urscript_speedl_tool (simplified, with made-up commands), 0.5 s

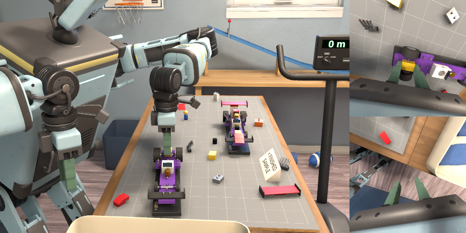R -233 385 685, 0 100 0, 51 0 -86, 38. L -28 453 985, 0 100 0, 0 0 -100, 32. Base. Camera 528, 0 34 94, 100 1 0

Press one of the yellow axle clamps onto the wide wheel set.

right: speedl(in_tool([0.000, 0.000, 0.000, 0.00, 0.00, 0.00]), a=5)
right: rq_move(168)
left: speedl(in_tool([0.000, 0.001, 0.020, 0.00, 0.00, 0.00]), a=5)
left: rq_move(253)
set_base([0.000, 0.000, 0.000])
